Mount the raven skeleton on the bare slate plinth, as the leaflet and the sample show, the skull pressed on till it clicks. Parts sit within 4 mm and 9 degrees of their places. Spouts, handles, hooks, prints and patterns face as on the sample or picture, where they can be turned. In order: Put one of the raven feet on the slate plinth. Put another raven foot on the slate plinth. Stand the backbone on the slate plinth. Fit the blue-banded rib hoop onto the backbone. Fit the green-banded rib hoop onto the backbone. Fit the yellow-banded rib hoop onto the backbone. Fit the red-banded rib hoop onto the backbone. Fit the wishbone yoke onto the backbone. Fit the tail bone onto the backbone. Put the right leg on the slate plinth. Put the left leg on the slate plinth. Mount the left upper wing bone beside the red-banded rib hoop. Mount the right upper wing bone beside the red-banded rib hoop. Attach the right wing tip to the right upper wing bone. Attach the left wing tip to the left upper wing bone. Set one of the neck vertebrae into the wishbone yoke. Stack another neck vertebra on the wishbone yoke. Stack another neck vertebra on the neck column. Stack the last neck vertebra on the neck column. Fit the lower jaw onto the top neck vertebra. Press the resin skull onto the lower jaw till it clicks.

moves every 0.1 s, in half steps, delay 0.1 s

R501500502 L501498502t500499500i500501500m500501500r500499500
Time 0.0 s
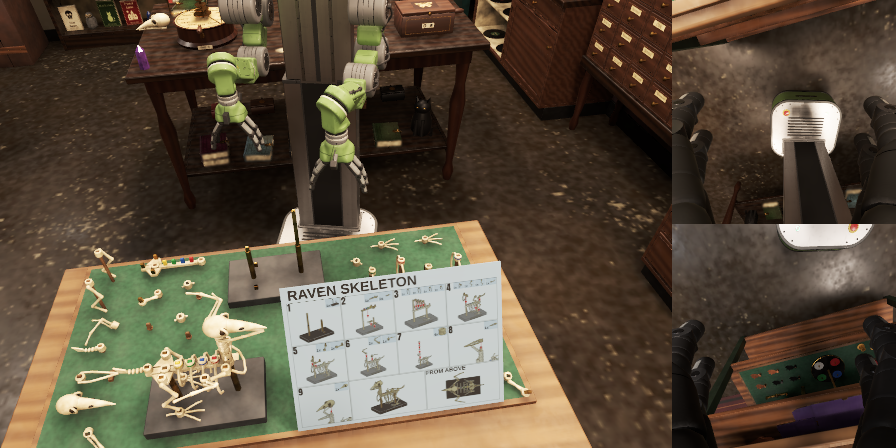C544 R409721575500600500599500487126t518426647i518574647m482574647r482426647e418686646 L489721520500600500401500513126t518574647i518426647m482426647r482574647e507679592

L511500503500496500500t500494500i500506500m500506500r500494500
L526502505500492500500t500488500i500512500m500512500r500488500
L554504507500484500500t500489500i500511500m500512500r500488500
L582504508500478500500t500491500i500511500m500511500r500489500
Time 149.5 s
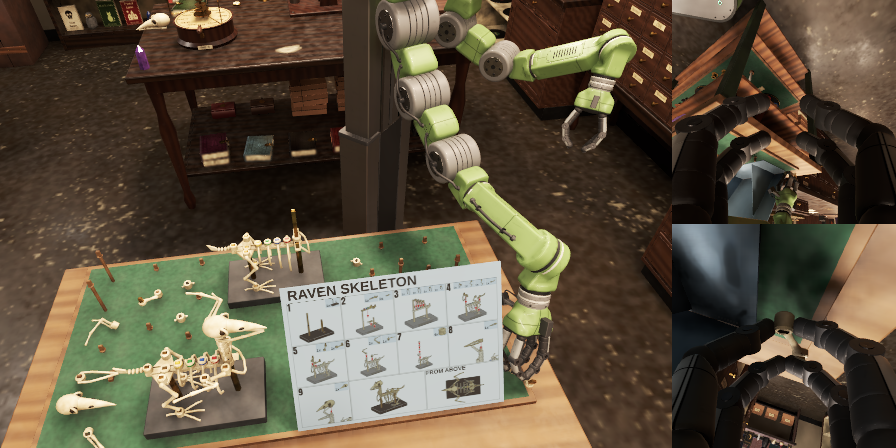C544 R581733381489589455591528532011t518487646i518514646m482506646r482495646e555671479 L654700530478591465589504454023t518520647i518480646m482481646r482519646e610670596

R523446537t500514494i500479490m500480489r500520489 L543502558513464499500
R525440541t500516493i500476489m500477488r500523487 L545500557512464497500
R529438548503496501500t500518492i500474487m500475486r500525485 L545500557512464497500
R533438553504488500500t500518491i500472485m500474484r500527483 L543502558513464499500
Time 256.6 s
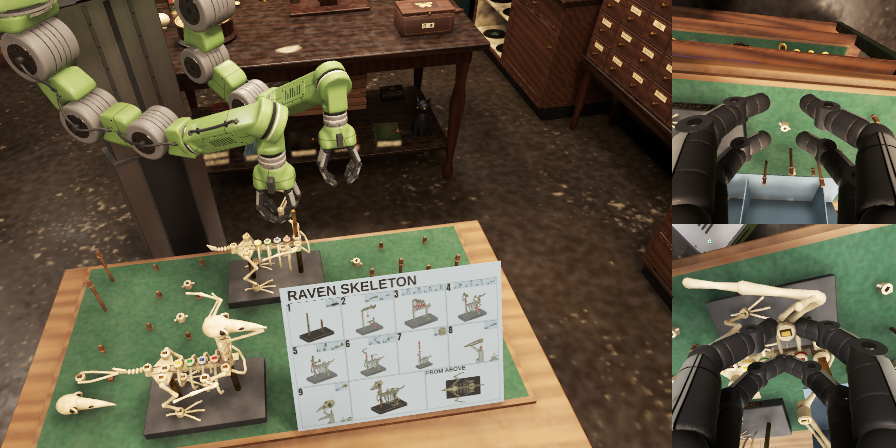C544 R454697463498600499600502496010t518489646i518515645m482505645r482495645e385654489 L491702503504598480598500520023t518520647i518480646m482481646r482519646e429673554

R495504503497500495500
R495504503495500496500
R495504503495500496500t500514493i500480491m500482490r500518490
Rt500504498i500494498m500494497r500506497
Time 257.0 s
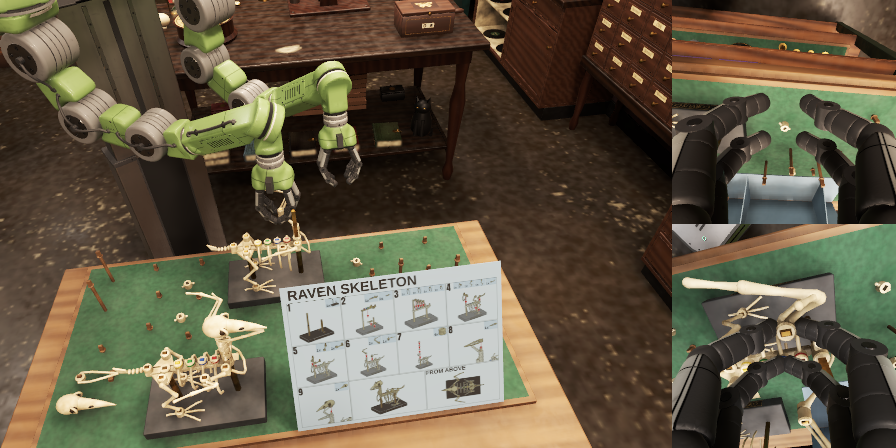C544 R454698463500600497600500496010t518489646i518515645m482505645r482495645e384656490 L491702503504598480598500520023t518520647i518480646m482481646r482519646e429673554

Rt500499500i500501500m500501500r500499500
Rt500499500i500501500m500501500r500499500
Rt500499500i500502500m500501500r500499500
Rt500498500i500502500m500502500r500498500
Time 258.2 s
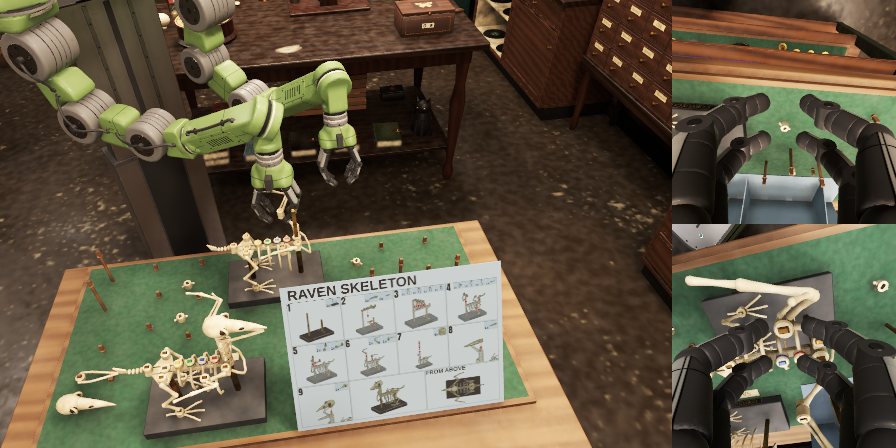C544 R454696464501600496600499495025t518480647i518522647m482519647r482481647e383657490 L491702503504598480598500520023t518520647i518480646m482481646r482519646e429673554

R484436486499506503500t500499500i500499500m500502500r500498500
R473454472498514504500i500501500
R460482459497520507500i500501500
R443512441496526509500
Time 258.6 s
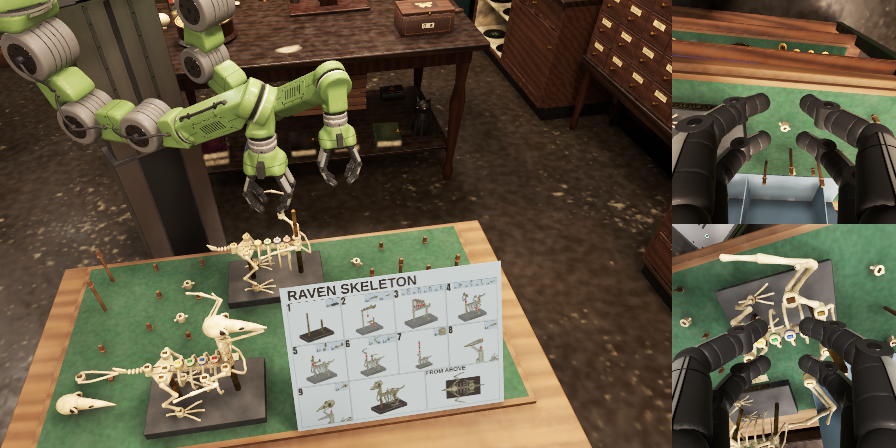C544 R451687460499600494599500489026t518479647i518521647m482521647r482479647e383650489 L491702503504598480598500520023t518520647i518480646m482481646r482519646e429673554

R434526431495532510500
R430536425493534511500
R431538427493534511500
R431538430490534511500
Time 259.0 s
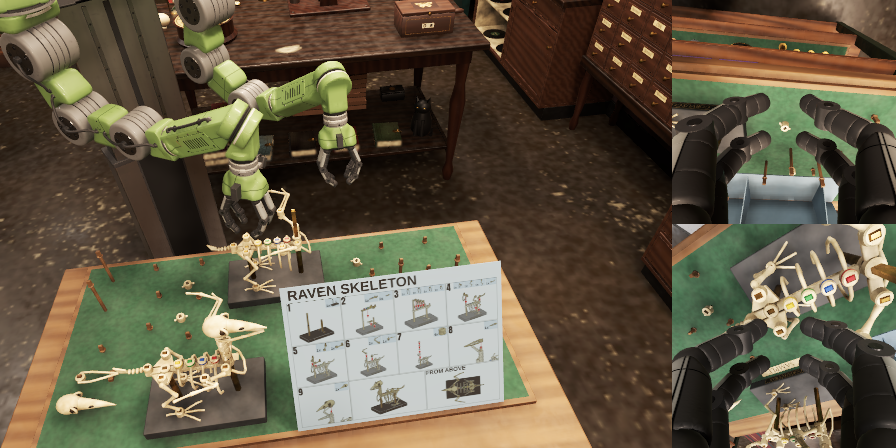C544 R438692445491599492594506468026t518479647i518521647m482521647r482479647e378652485 L491702503504598480598500520023t518520647i518480646m482481646r482519646e429673554

R428542434490536511500
R428546444489534509500
R428554453487534510500
R429560464487534510500
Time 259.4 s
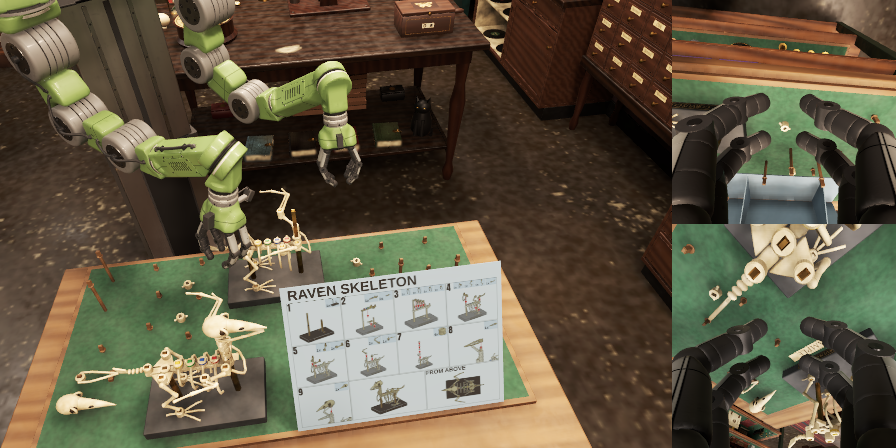C544 R424701432481598489583510445026t518479647i518521647m482521647r482479647e373657480 L491702503504598480598500520023t518520647i518480646m482481646r482519646e429673554

R427564473487534510500
R426570480486532508500
R427572484485532509500
R428572486485532509500
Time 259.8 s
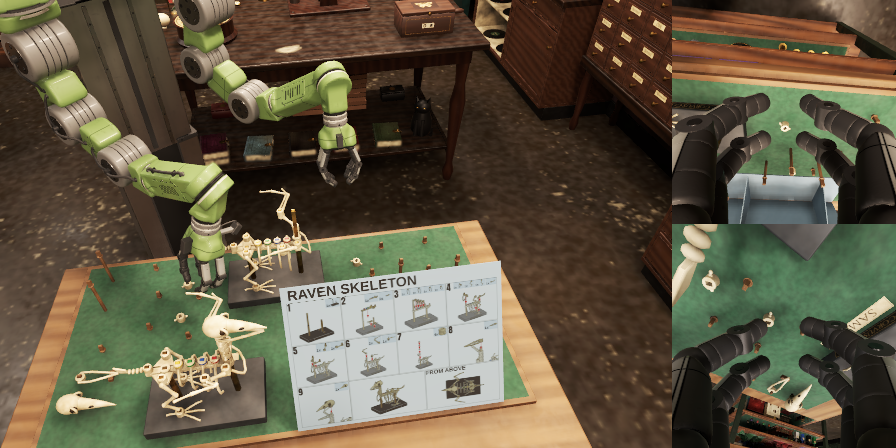C544 R409715426472595486567509426026t518479647i518522647m482521647r482479647e367668481 L491702503504598480598500520023t518520647i518480646m482481646r482519646e429673554

R429570485484532508500
R431568484484530508500
R439560486485526507500
R454544491489520505500
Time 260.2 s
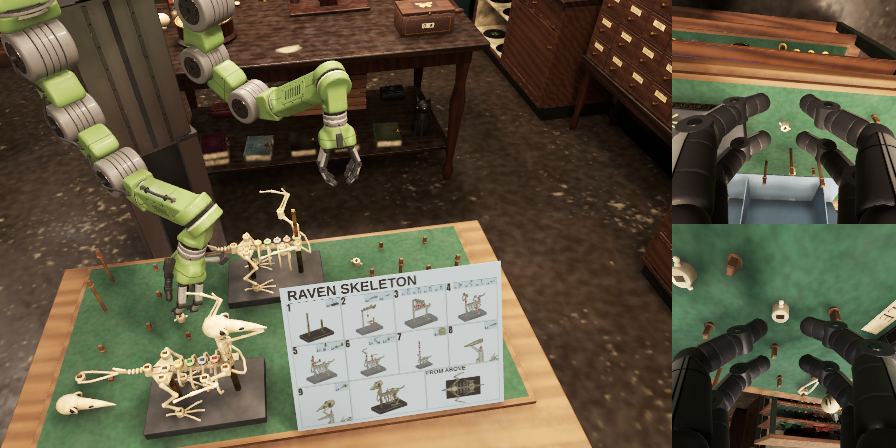C544 R395729423463591483549504413026t518479647i518522647m482521647r482479647e360677483 L491702503504598480598500520023t518520647i518480646m482481646r482519646e429673554

R471528495492512503500
R485514498
R494504501498502501500
hold
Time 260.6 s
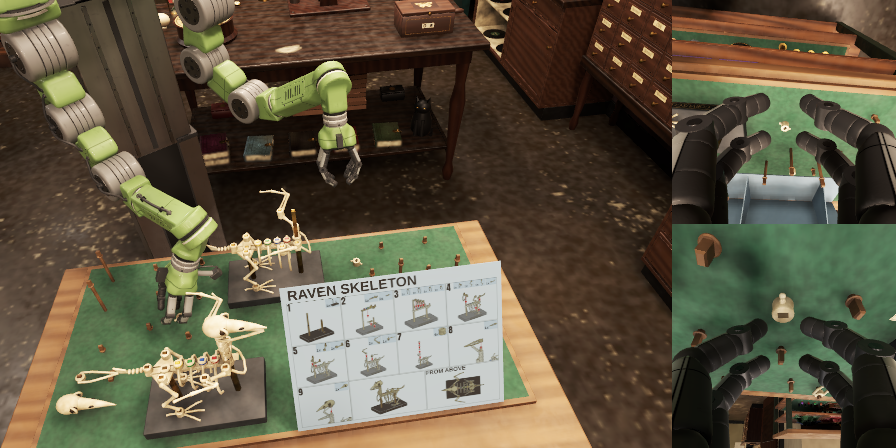C544 R390735421460590482542500409026t518479647i518522647m482521647r482479647e357681484 L491702503504598480598500520023t518520647i518480646m482481646r482519646e429673554

hold
hold
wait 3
R498508501
R498518501500498500500
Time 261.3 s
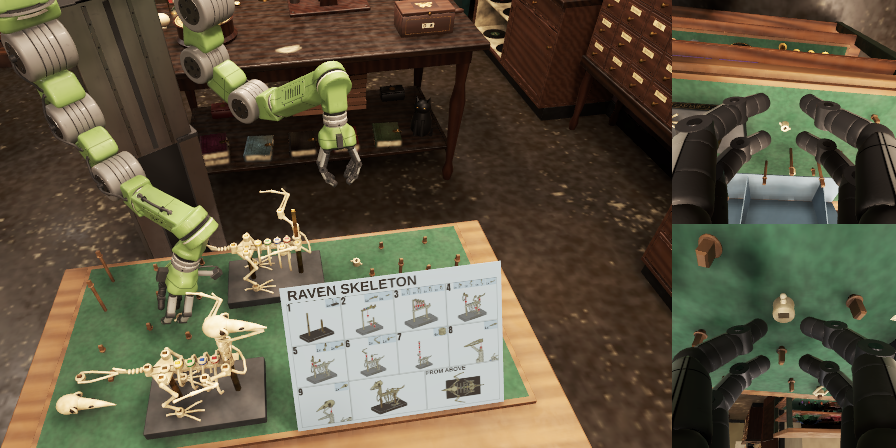C544 R390735422460590482541500409026t518479647i518522647m482521647r482479647e357681484 L491702503504598480598500520023t518520647i518480646m482481646r482519646e429673554

R498524501
R499522503
R498512501499500498500
R498504501
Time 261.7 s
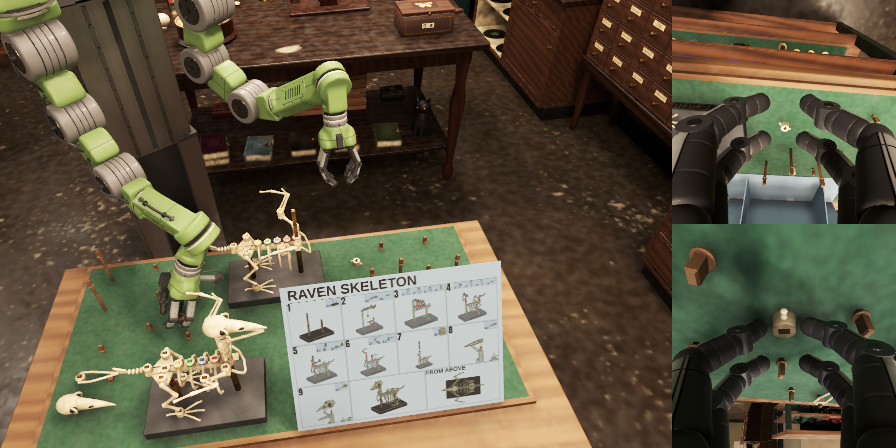C544 R390739422460590481542500409026t518479647i518521646m482521647r482479647e357682484 L491702503504598480598500520023t518520647i518480646m482481646r482519646e429673554

hold
Rt500503500i500498500m500497500r500503500
Rt500505500i500496500m500495500r500505500
hold
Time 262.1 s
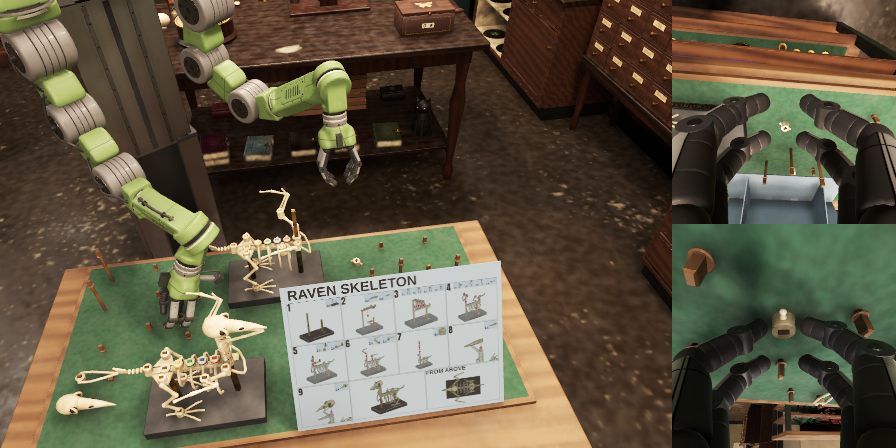C544 R390739422460590481542500409025t518480647i518521646m482520647r482480647e357683484 L491702503504598480598500520023t518520647i518480646m482481646r482519646e429673554

Rt501506500i500495500m500495500r500505500
Rt501506500i500495500m500495500r500505500
Rt501506500i500495500m500495500r500505500
Rt501507499i500494500m500495500r500505500
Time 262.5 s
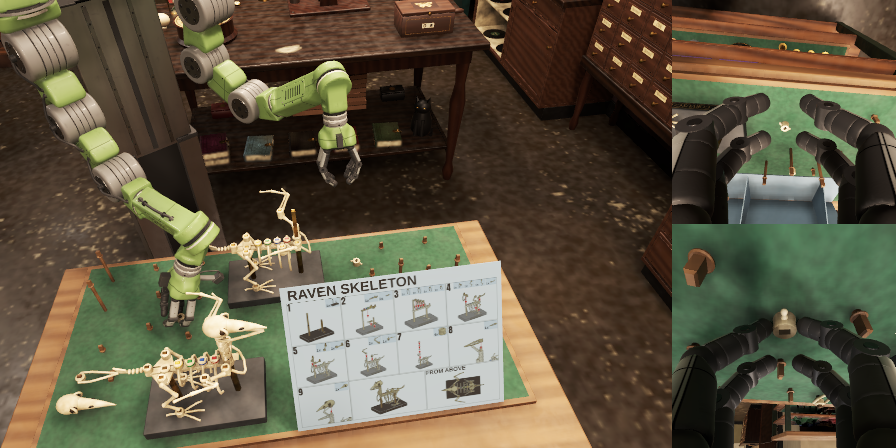C544 R390739422461590481542500409018t518484648i518518647m482514647r482486647e357682484 L491702503504598480598500520023t518520647i518480646m482481646r482519646e429673554

Rt501502499i500499500m500495500r500505500
Ri500499499m500495500r500505500
Rt500501499m500495500r500505500
Rt500503499i500498499m500499499r500501499
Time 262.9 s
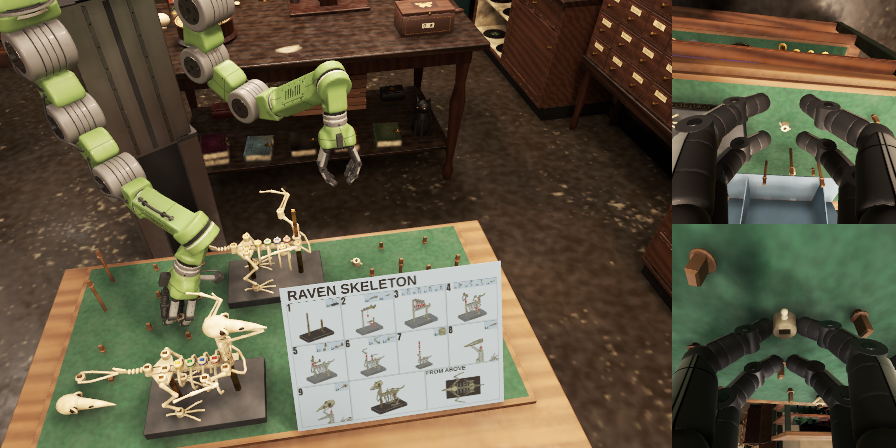C544 R390739422461590481542500409017t518484647i518517647m482508647r482492647e357682484 L491702503504598480598500520023t518520647i518480646m482481646r482519646e429673554

Rt500510497i500487496m500490495r500510495
Rt500518492i500476490m500480488r500520488
Rt501523489i500469485m500474484r500526484
R497502499i500471486
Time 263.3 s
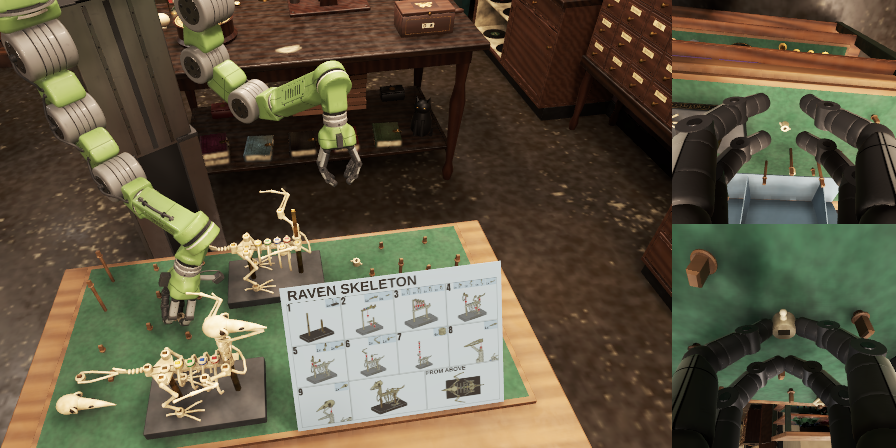C544 R390739422460590482542500409014t518485647i518515646m482505645r482495645e357682484 L491702503504598480598500520023t518520647i518480646m482481646r482519646e429673554

R497494499
R498486501
R500474500t500519491i500475488m500479488r500521488
R507462503500496500500t500513495i500483493m500487494r500513494
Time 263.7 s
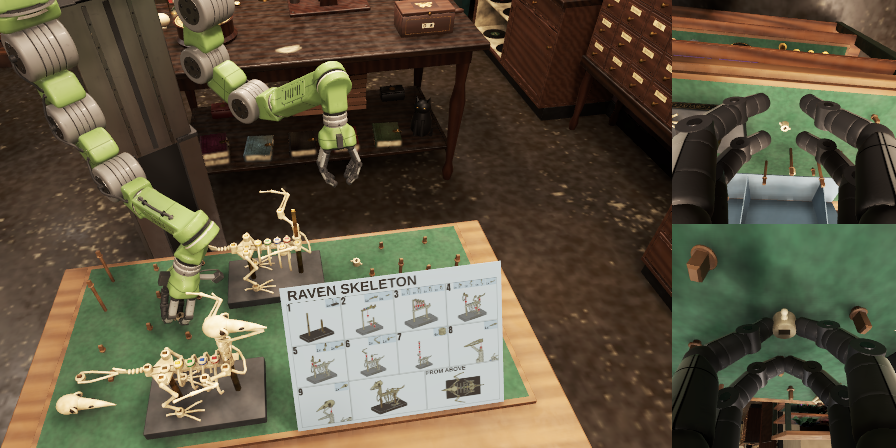C544 R390738422460590482542500409013t519486647i518515646m482505645r482495645e357682484 L491702503504598480598500520023t518520647i518480646m482481646r482519646e429673554

R525448503502486499500t500510496i500487495m500490496r500510496
R545438505505476497500
R563426506504468495500i500486495
R572418507504464495500
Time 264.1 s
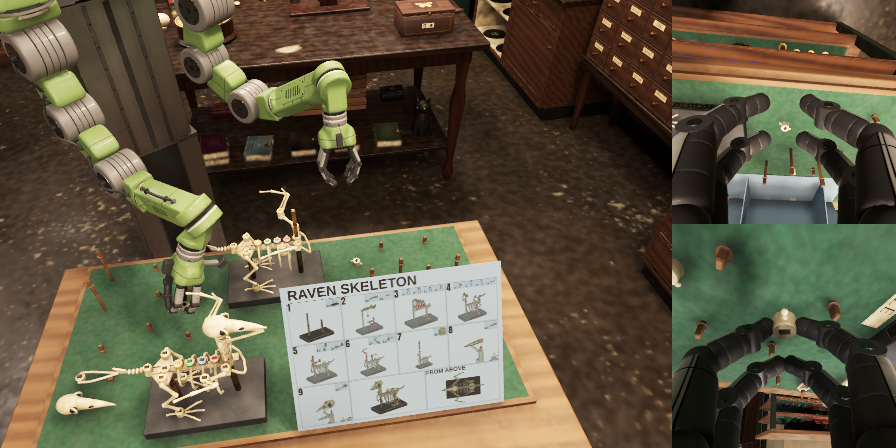C544 R397727422464591479553501415014t519486647i518516647m482506645r482494645e359679484 L490702503504598480598500520023t518520647i518480646m482481646r482519646e429673554

R577414507504462495500
R577414507504462495500t500512495i500484494m500488494r500512494
R574414506502462496500t500511496i500486495m500489495r500510495
R572414507502460496500
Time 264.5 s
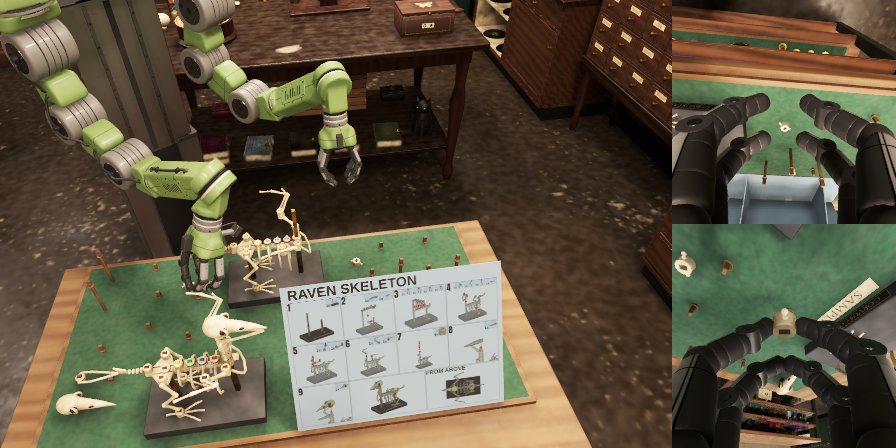C544 R413710423474592473573501432014t519486647i518516647m482506645r482494645e366671483 L491702503504598480598500520023t518520647i518480646m482481646r482519646e429673554

R572416510501462497500
R574418513501462497500
R574426520499462498500
R576434531499460498500
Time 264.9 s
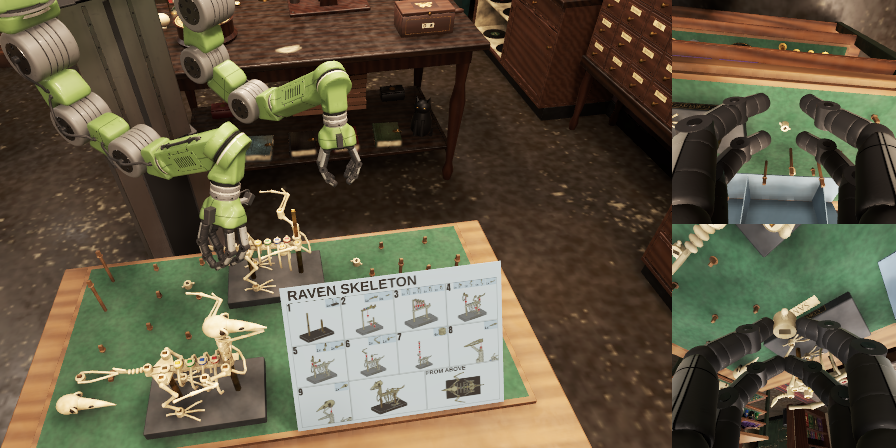C544 R431691426484593467591500458014t519486647i518516647m482506645r482494645e377659482 L491702503504598480598500520023t518520647i518480646m482481646r482519646e429673554

R576442543497460499500
R577448551496462498500
R575454560494462499500e533468527 Le502502499
R575458564496462500500
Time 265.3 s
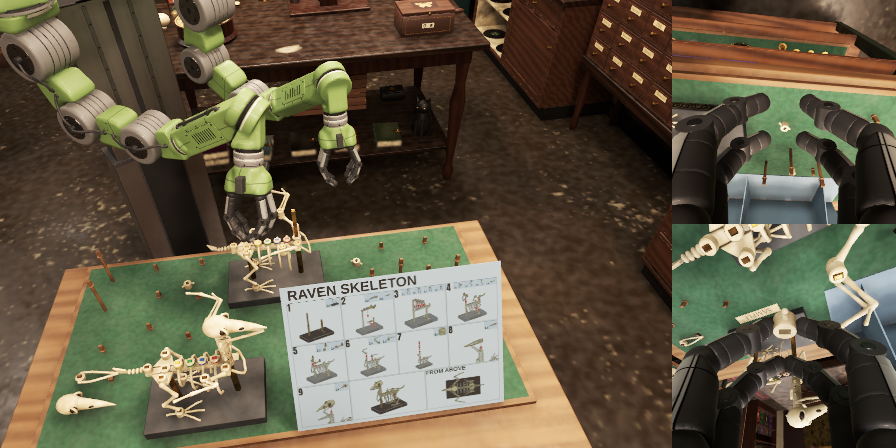C544 R445682434493592462598499481014t519486647i518516647m482506645r482494645e383654485 L491702503504598480598500520023t518520647i518480646m482481646r482519646e429673554

R573460565494462501500
R568464561493464500500
R556472548494472499500
R537484533497480499500i501485494
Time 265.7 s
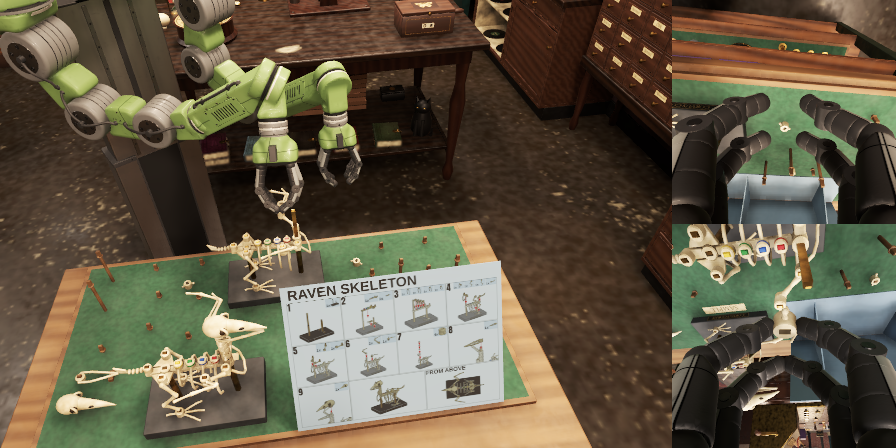C544 R461674447503590457600500506014t519486647i518516647m482506645r482494645e390648491 L491702503504598480598500520023t518520647i518480646m482481646r482519646e429673554

R518504517499488498500i501485494
R504520507i501485495
R497518502t499510496i501485495
R496506500500500500500i501485495
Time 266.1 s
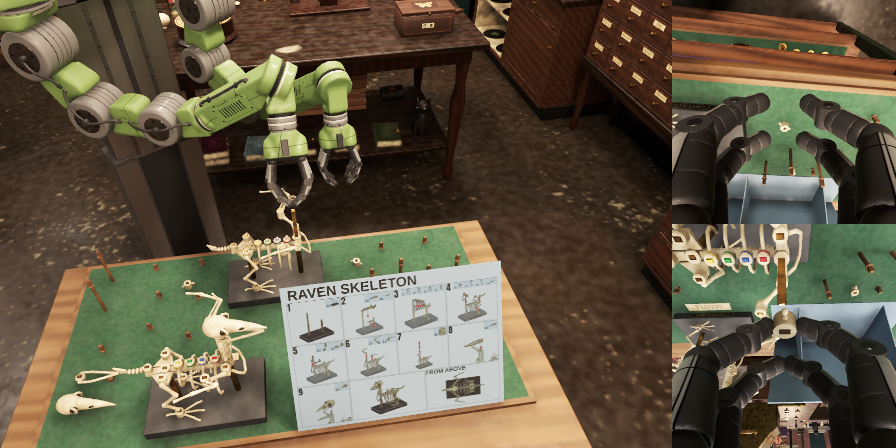C544 R465676450506590457599500514014t519486647i518516647m482506645r482494645e392649493 L491702503504598480598500520023t518520647i518480646m482481646r482519646e429673554

Ri501485494
Ri501485494
Ri501485494
Ri501485494
Ri501485494
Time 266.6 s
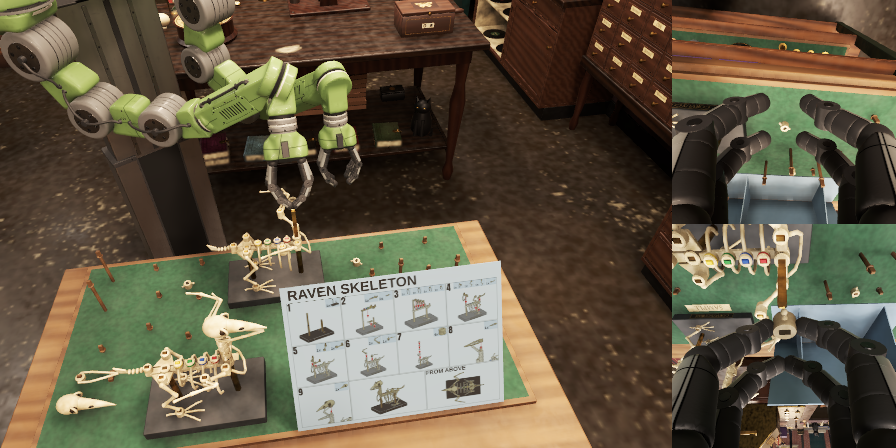C544 R465676450506590457599500513014t518486647i518516647m482506645r482494645e392649494 L491702503504598480598500520023t518520647i518480646m482481646r482519646e429673554

R493498500i501485494
Ri501486494
R496498500i501486494
hold
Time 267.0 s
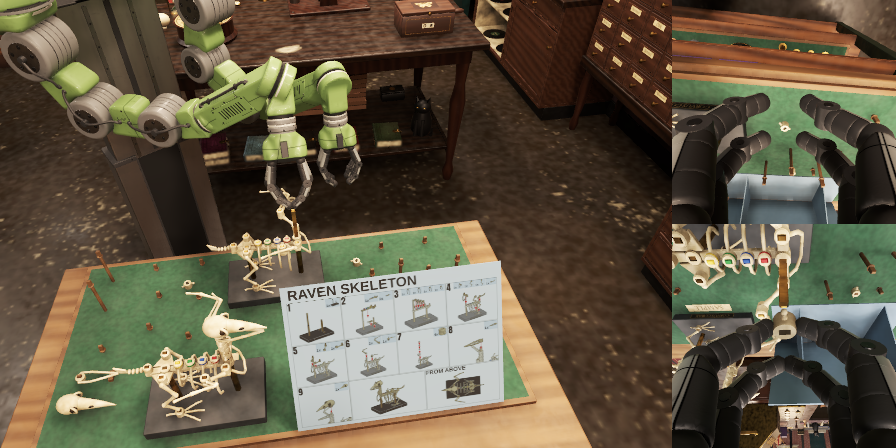C544 R465676450506590457599500513014t518486647i518516647m482506645r482494645e391649494 L491702503504598480598500520023t518520647i518480646m482481646r482519646e429673554

hold
R496504500
R496508500
R496510500500502500500
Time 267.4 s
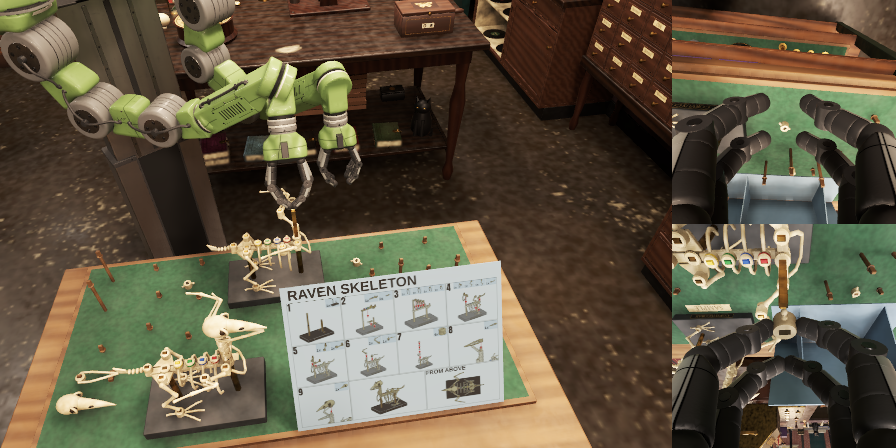C544 R465677450506590457599500513014t518486647i518516646m482506645r482494645e391649494 L491702503504598480598500520023t518520647i518480646m482481646r482519646e429673554

R496510500
R496514500
R496516500
R496518500
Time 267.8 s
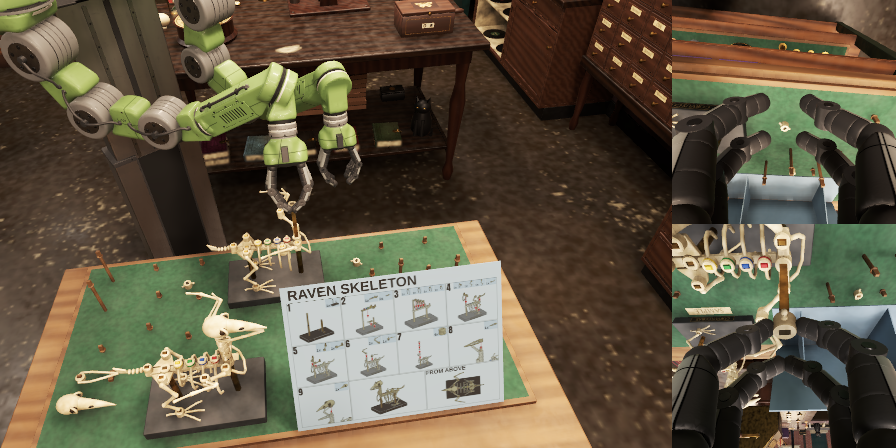C544 R465680450505590457599500513014t518486647i518516646m482506645r482494645e391651494 L491702503504598480598500520023t518520647i518480646m482481646r482519646e429673554

R497522502
R497534502
R496544500
R496550500
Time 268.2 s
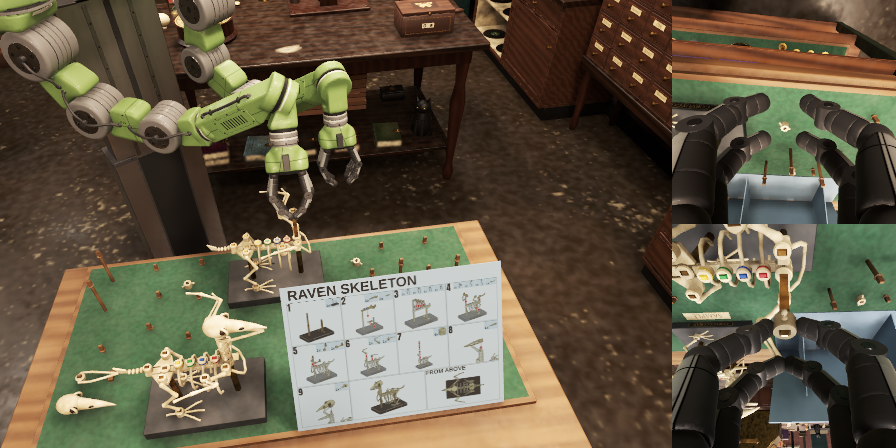C544 R465686450505590457599500513014t518486647i518516646m482506645r482494645e390654494 L491702503504598480598500520023t518520647i518480646m482481646r482519646e429673554

R496552500
R496550500
R496548500
R497536499
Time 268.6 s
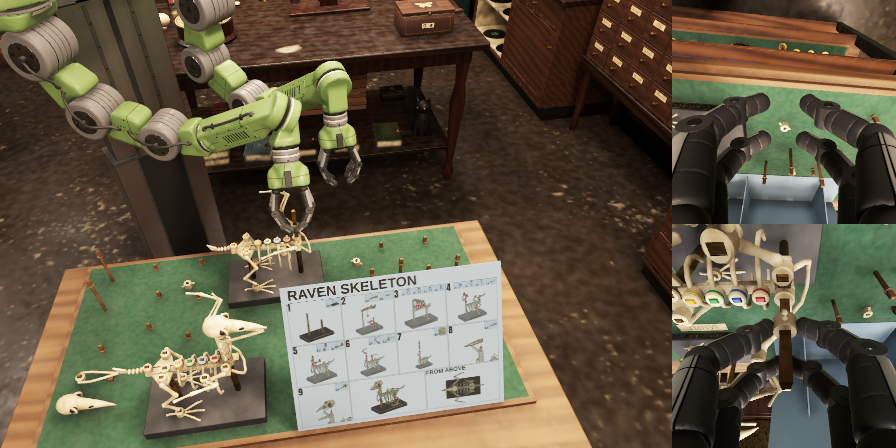C544 R464696450505590457599500513014t518486647i518516646m482506645r482494645e389659494 L491702503504598480598500520023t518520647i518480646m482481646r482519646e429673554

R497524499
R497512502
hold
hold
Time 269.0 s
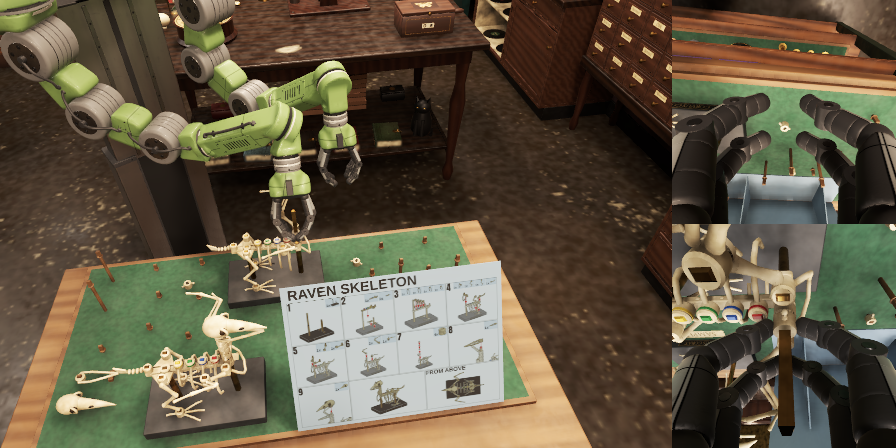C544 R465701450505590457599500513014t518486647i518516646m482506645r482494645e388662494 L491702503504598480598500520023t518520647i518480646m482481646r482519646e429673554

hold
R497498499t500505498i500493498m500495498r500505498
Rt500499500i500499500m500499500r500501500
Ri500501500m500501500r500499500
Rt500499500i500502500m500502500r500499500
Rt500498500i500502500r500498500
Rt500497500i500503500m500503500r500497500
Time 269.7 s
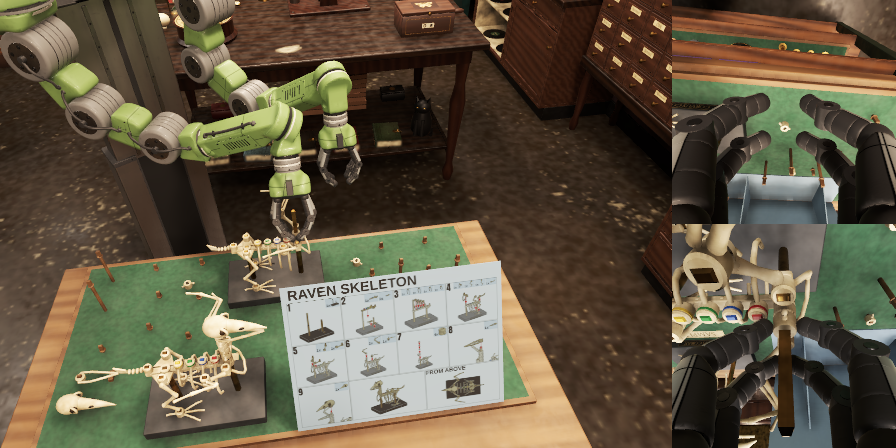C544 R465701450505590457599500513019t518484647i518518647m482508646r482493646e388662494 L491702503504598480598500520023t518520647i518480646m482481646r482519646e429673554

Rt500494500i500507500m500512500r500488500
Rt500496500i500505500
Ri500501500r500491501
Ri500498500m500505501r500495501
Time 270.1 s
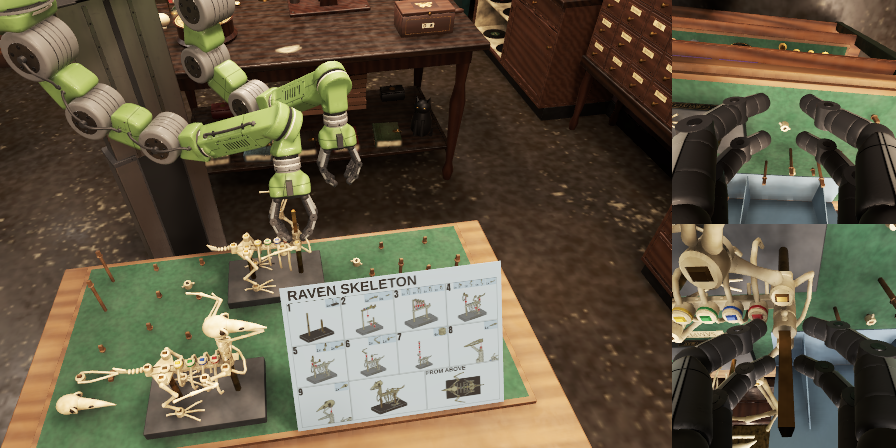C544 R465701450505590457599500513029t518478647i518524647m482518646r482483646e388662494 L491702503504598480598500520023t518520647i518480646m482481646r482519646e429673554

R496490500i500497500
R496476500t501501499
R497452502
R498426501
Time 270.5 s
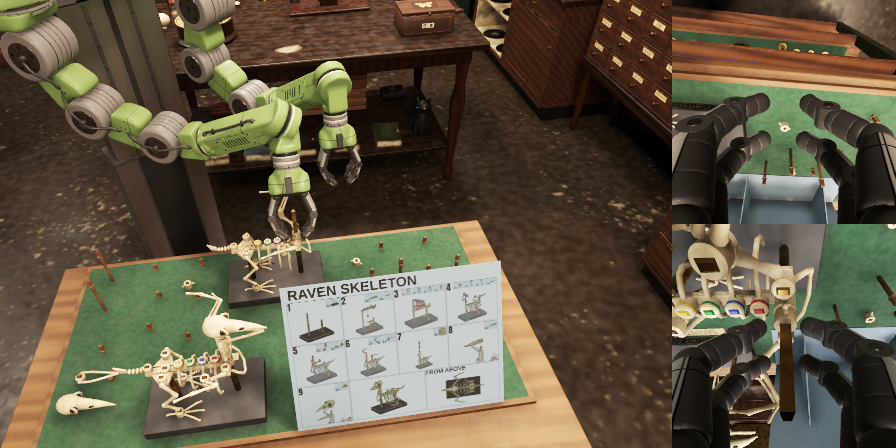C544 R464698450505590457599500513026t518479647i518521647m482521647r482480647e388661494 L491702503504598480598500520023t518520647i518480646m482481646r482519646e429673554

R494410499502502499500
R489406497
R477422493503506498500
R462452488506514494500
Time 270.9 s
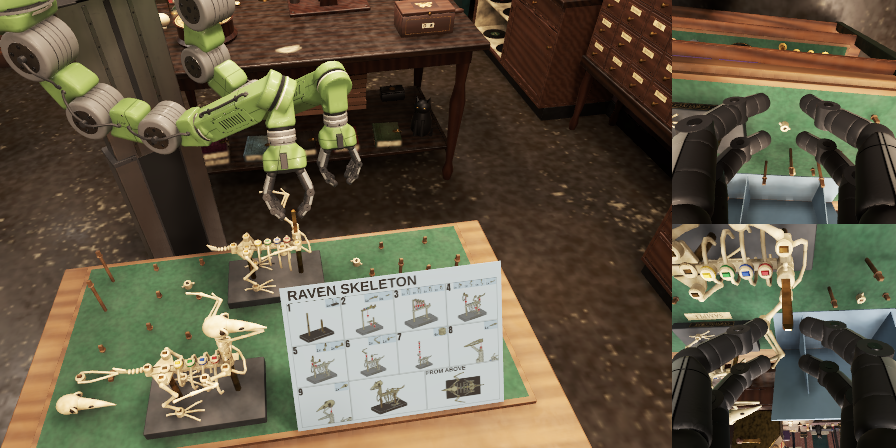C544 R464681450506590457599499512025t519479646i518521647m482521647r482479647e390654494 L491702503504598480598500520023t518520647i518480646m482481646r482519646e429673554

R442492482507522493500
R423522475511526491500
R411540470514530492500
R407546471514534492500
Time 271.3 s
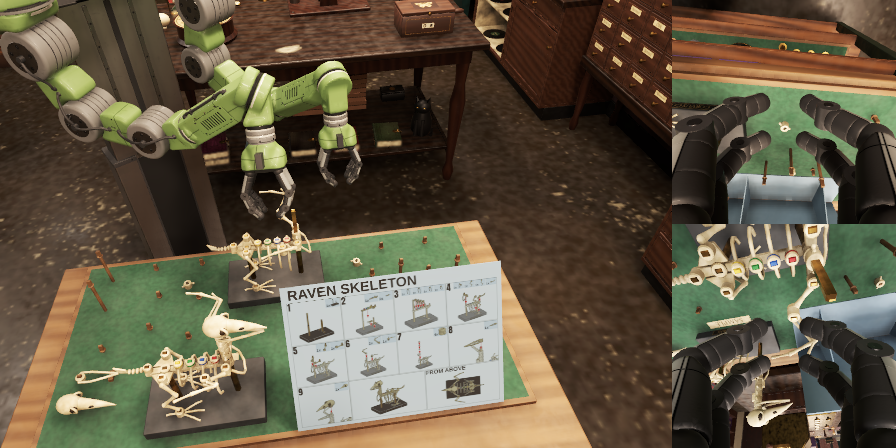C544 R451680445505593463600493496025t519479646i518521647m482521647r482479647e384655491 L491703503504598480598500520023t518520647i518480646m482481646r482519646e429673554

R407548471514534492500
R407548471513534494500
R407546471513534494500
R408546470513536494500
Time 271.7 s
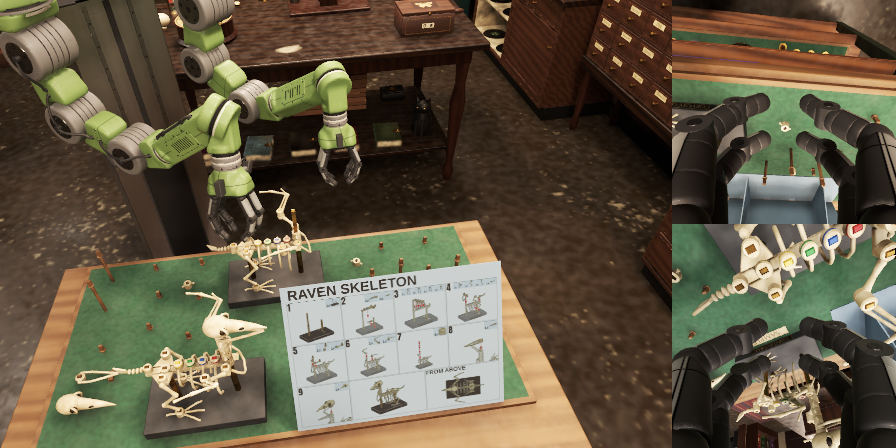C544 R433690439503596470595489472025t519479646i518521647m482521647r482479647e371665489 L491702503504598480598500520023t518520647i518480646m482481646r482519646e429673554

R407548471513536494500e443526495
R407548471512536497500e445520499
R411550478512534497500e447522502
R419558491512534497500e451530509
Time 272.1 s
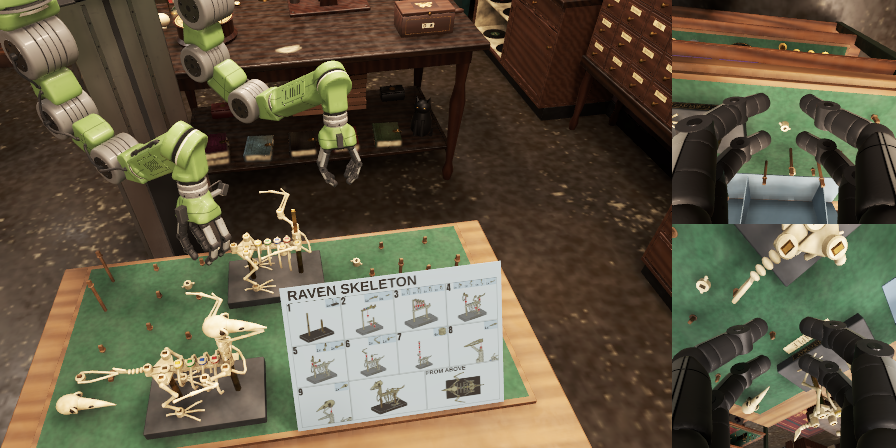C544 R414700433500598479585489448025t519479646i518521647m482521647r482479647e359671488 L491702503504598480598500520023t518520647i518480646m482481646r482519646e429673554

R428568509511536498500e452534521
R437578527511536498500e454542528 Le502500499
R444582539511536498500
R446584543512534500500
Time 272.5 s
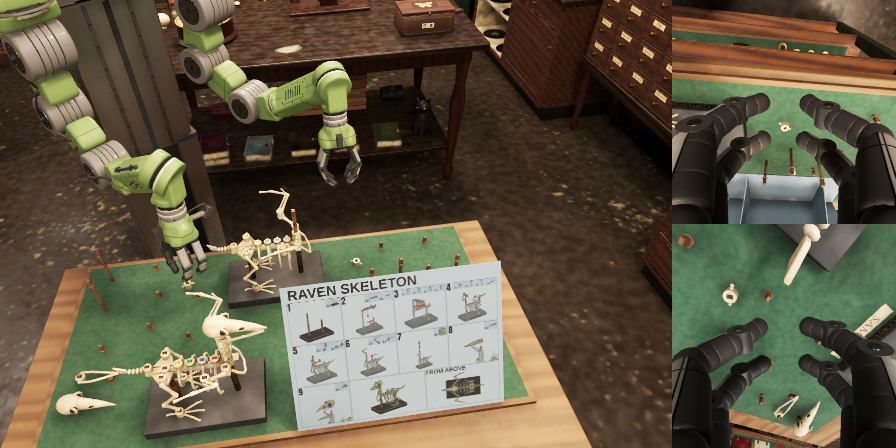C544 R400714436498599487569492428025t519479646i518521647m482521647r482479647e349678491 L491703503504598480598500520023t518520647i518480646m482481646r482519646e429673554

R450582540510534501500
R452580537510532501500
R459566532507528500500
R470546523506520501500
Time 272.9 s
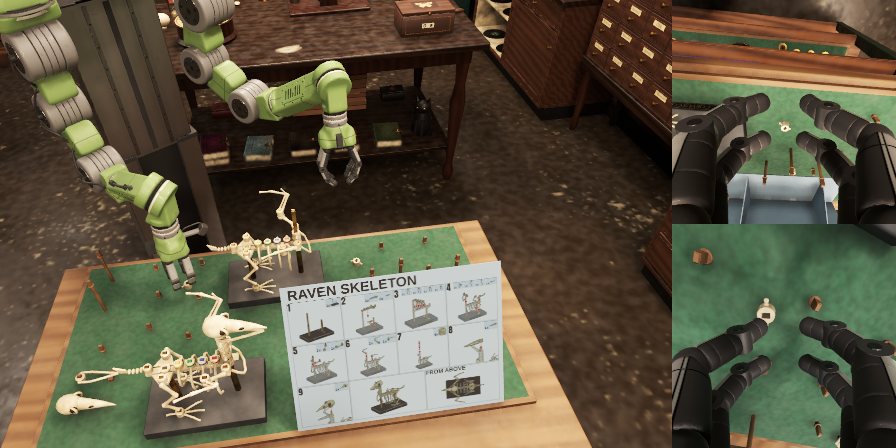C544 R390731444496600495550498414025t519479646i518521647m482521647r482479647e340686498 L491702503504598480598500520023t518520647i518480646m482481646r482519646e429673554

R481526514503510501500
hold
R498502504
R499500503500500500500
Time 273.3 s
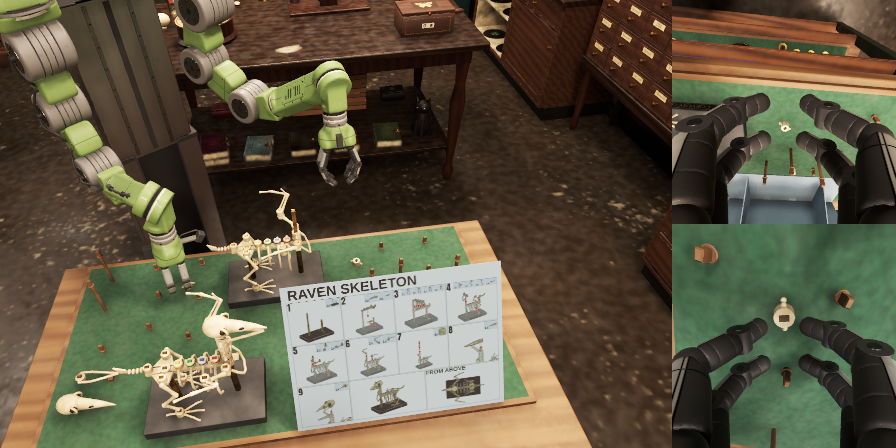C544 R387736447495600497544500410025t519479646i518521647m482521647r482479647e336689501 L491702503504598480598500520023t518520647i518480646m482481646r482519646e429673554

R498500501
R500504500
R500512500502498499500
R498520501
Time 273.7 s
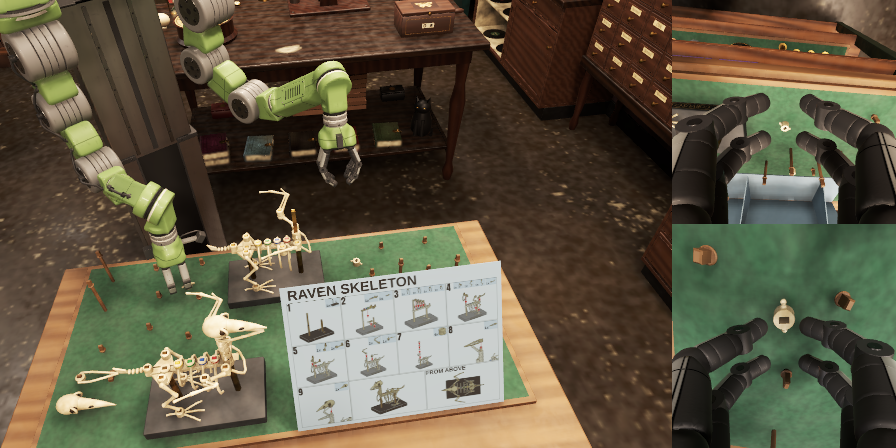C544 R387737447495600498544500410025t519479646i518521647m482521647r482479647e336689501 L491702503504598480598500520023t518520647i518480646m482481646r482519646e429673554

R498522501
R499518503
R498508501
R498502501
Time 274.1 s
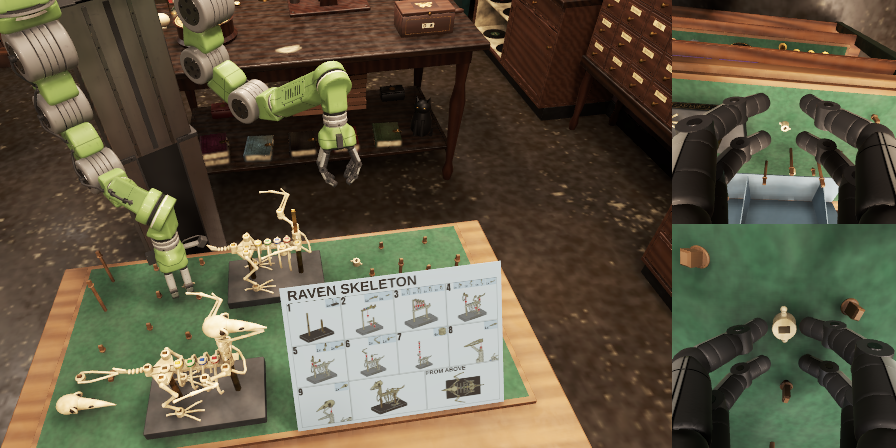C544 R388741447495600498545501411025t519479646i518521647m482521647r482479647e336690502 L491702503504598480598500520023t518520647i518480646m482481646r482519646e429673554

hold
Rt500504500i500495500m500495500r500505500
hold
Rt500504501i500495500m500494500r500506500
Rt500504501i500494500m500494500r500506500
